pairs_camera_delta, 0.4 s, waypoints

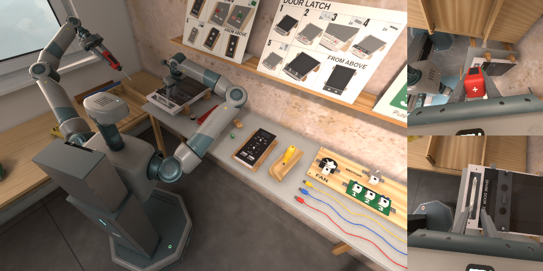R -200 -246 1138, -29 46 84, 65 -55 52, 34. L -567 -458 1152, 66 67 35, 35 -68 64, 42. Base. Camera 1654, 0 -69 -72

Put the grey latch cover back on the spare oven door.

R: position x=+21 y=-86 z=+97 rotation rx=-14.5 ry=+11.8 rz=-12.1 | L: position x=-1 y=-1 z=+0 rotation rx=+0.0 ry=+0.1 rz=-0.1 grip=-10 | base forward=+0 left=+0 turn_left=+0.0
